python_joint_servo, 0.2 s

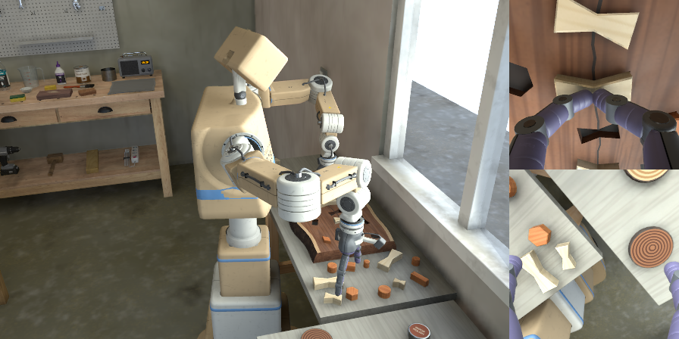R joints 116 67 -116 124 -83 7 -95, 301 -402 168, 0 0 -100, -50 -87 0, 126, tips 0 -74 146, 0 74 147. L joints 92 22 -111 112 -71 -6 17, 324 175 71, 1 0 -100, 95 31 1, 0, tips 0 6 145, 0 -8 146. Torso joints 592. Base. Camera 81 -1409 996, -2 89 -45, 100 0 -4
right.servo_j([2.027, 1.169, -2.017, 2.157, -1.450, 0.122, -1.661])
right.gripper.move(0.126)
right.move_thumb(0.000, -0.074, 0.146)
right.move_index(0.000, 0.074, 0.147)
left.servo_j([1.610, 0.381, -1.930, 1.960, -1.235, -0.110, 0.300])
left.gripper.move(0.000)
left.move_thumb(0.000, 0.006, 0.145)
left.move_index(0.000, -0.008, 0.146)
torso.move(0.592)
base.move(0.000, 0.000, 0.000)

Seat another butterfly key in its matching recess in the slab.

right.servo_j([2.026, 1.163, -2.016, 2.153, -1.450, 0.124, -1.660])
left.servo_j([1.567, 0.380, -1.952, 1.931, -1.210, -0.145, 0.269])
left.move_thumb(0.000, 0.005, 0.146)
left.move_index(0.000, -0.005, 0.147)
